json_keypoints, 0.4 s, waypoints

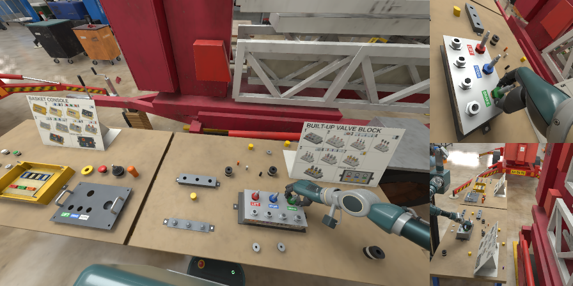R 401 -269 89, -1 3 -100, 68 74 2, 21, tips 15 29 124, 23 67 125, 6 64 124, -10 43 56, -22 42 51. Base. Camera 130 9 699, 64 13 -76, 19 -98 0
{"arm": {"points": [402.6, -272.8, 209.4, 387.6, -284.0, 89.1, 415.3, -253.8, 89.8], "thumb": [14.5, 29.2, 123.9], "index": [23.5, 66.7, 125.4], "middle": [5.7, 63.9, 124.2], "ring": [-9.9, 42.7, 55.8], "little": [-21.7, 41.6, 50.9]}, "base": [0.0, 0.0, 0.000]}

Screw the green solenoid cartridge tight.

{"arm": {"points": [402.5, -269.6, 208.9, 390.1, -286.3, 88.6, 410.6, -246.1, 89.4], "thumb": [13.9, 26.4, 123.9], "index": [23.4, 68.0, 125.5], "middle": [5.5, 66.5, 124.3], "ring": [-10.2, 42.6, 55.7], "little": [-21.0, 40.7, 51.7]}, "base": [0.4, 0.7, 0.000]}
